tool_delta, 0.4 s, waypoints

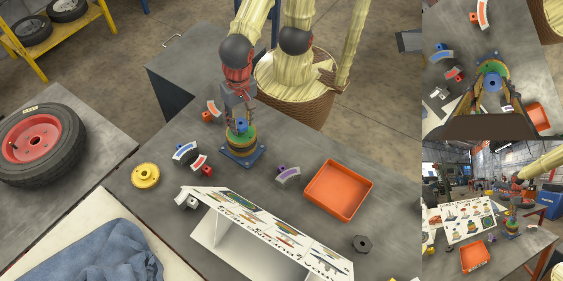R -3 782 607, -1 100 -1, 92 1 40, 42. Camera 935, -10 81 57, 99 12 0

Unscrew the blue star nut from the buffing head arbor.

R500499501500500406491
